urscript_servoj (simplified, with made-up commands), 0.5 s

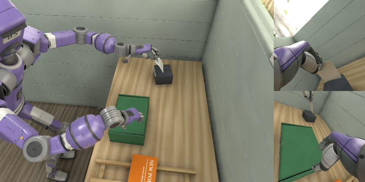R joints 99 30 -53 71 79 -70 -16, 650 -99 152, -3 10 -99, 66 75 5, 55, tips 15 12 124, 21 82 125, 4 82 125, -12 83 122. L joints 95 54 -68 84 -3 -39 81, 744 350 202, 69 13 -71, -69 -14 -71, 0, tips 15 -40 123, 23 -49 125, 5 -53 124, -12 -49 120. Torso joints 373. Base. Camera 761 -643 984, -9 67 -74, 99 12 -1
right: servoj([1.7334, 0.5215, -0.9319, 1.2377, 1.3844, -1.2136, -0.2869])
right: rq_move(108)
right: set_thumb([0.015, 0.012, 0.124])
right: set_index([0.021, 0.082, 0.125])
right: set_middle([0.004, 0.082, 0.125])
right: set_ring([-0.012, 0.083, 0.122])
left: servoj([1.6509, 0.9485, -1.1791, 1.4744, -0.0476, -0.6801, 1.4152])
left: rq_move(255)
left: set_thumb([0.015, -0.040, 0.123])
left: set_index([0.023, -0.049, 0.125])
left: set_middle([0.005, -0.053, 0.124])
left: set_ring([-0.012, -0.049, 0.120])
set_torso([0.373])
set_base([0.000, 0.000, 0.0000])

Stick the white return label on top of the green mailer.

right: servoj([1.7345, 0.5218, -0.9315, 1.2383, 1.3847, -1.2145, -0.2864])
right: rq_move(107)
right: set_index([0.021, 0.083, 0.125])
right: set_middle([0.004, 0.082, 0.126])
left: servoj([1.6272, 0.9291, -1.1956, 1.7182, -0.0799, -0.8932, 1.4299])
left: set_thumb([0.017, -0.053, 0.118])
left: set_index([0.020, -0.039, 0.121])
left: set_middle([0.005, -0.050, 0.122])
left: set_ring([-0.012, -0.050, 0.121])
set_base([0.000, 0.000, 0.0001])
